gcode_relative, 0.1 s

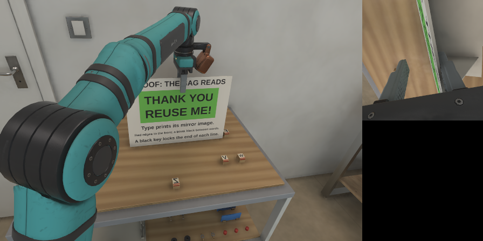R 781 -312 288, 0 0 -100, 99 11 0, 43. Camera 47 -225 631, 82 -11 -56, -9 -99 5

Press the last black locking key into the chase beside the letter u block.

G91 G1 X10.6 Y1.1 Z-2.0 A0.0 B0.0 C0.0 S42.8
